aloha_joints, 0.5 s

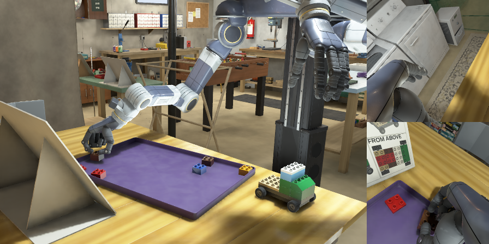R joints 27 36 -53 75 -7 -74 88, 627 -214 999, 28 18 -94, 59 -81 2, 10, tips 17 29 106, 18 64 108, 6 43 69, -10 40 62, -21 39 56. L joints 82 97 -64 116 69 -108 95, 406 401 1299, 15 -7 -99, -39 -92 1, 96, tips 15 12 123, 21 -106 124, 4 -106 125, -13 -107 122, -28 -104 102. Torso joints 751. Base. Camera 1008 854 1426, -54 -80 -27, -83 56 1
[1.428, 1.694, -1.113, 2.017, 1.199, -1.881, 1.666, 1.00, 0.015, 0.012, 0.123, 0.021, -0.106, 0.124, 0.004, -0.106, 0.125, -0.013, -0.107, 0.122, -0.028, -0.104, 0.102, 0.466, 0.635, -0.926, 1.312, -0.114, -1.286, 1.529, 0.10, 0.017, 0.029, 0.106, 0.018, 0.064, 0.108, 0.006, 0.043, 0.069, -0.010, 0.040, 0.062, -0.021, 0.039, 0.056, 0.751, 0.000, 0.000, 0.000]

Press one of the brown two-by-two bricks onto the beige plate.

[1.429, 1.694, -1.112, 2.018, 1.200, -1.881, 1.666, 1.00, 0.015, 0.012, 0.123, 0.021, -0.106, 0.124, 0.004, -0.106, 0.125, -0.013, -0.107, 0.122, -0.028, -0.104, 0.102, 0.463, 0.592, -0.985, 1.482, -0.111, -1.380, 1.492, 0.00, 0.017, 0.032, 0.105, 0.018, 0.061, 0.107, 0.006, 0.044, 0.066, -0.010, 0.041, 0.059, -0.021, 0.040, 0.054, 0.751, 0.000, 0.000, 0.000]
